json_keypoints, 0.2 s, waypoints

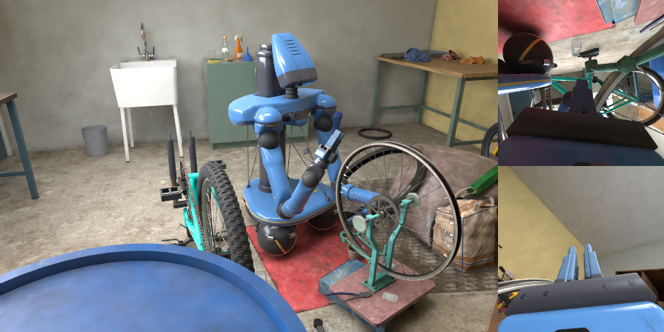R 502 -216 797, 20 52 83, 10 -85 51, 16. L 464 -51 283, -39 -82 -43, 78 -54 32, 0. Base. Camera 1401 -1461 1270, -71 59 -38, 65 76 -2
{"right": {"points": [477.3, -278.5, 697.2, 499.7, -200.3, 787.3, 503.4, -231.1, 805.9]}, "left": {"points": [511.1, 46.4, 334.1, 472.0, -56.9, 286.1, 456.4, -46.0, 279.6]}, "base": [0.0, 0.0, 0.000]}

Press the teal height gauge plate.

{"right": {"points": [477.1, -278.5, 697.4, 499.5, -200.2, 787.4, 503.3, -231.0, 806.0]}, "left": {"points": [505.3, 27.2, 328.4, 464.8, -76.2, 281.7, 449.5, -64.7, 274.1]}}
